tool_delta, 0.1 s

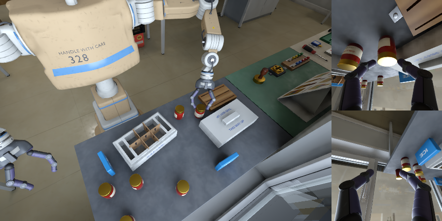R -402 567 122, 41 82 -40, 70 0 72, 60, tips 0 -39 146, 0 38 146. L 196 660 492, -7 85 -53, 99 0 -12, 51, tips 0 34 146, 0 -33 146. Base. Camera 741, 2 82 57, 100 -2 0

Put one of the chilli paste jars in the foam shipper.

R500500500500500500501t500500500i500500500 L502500502500500500489t500495500i500505500 B500500500
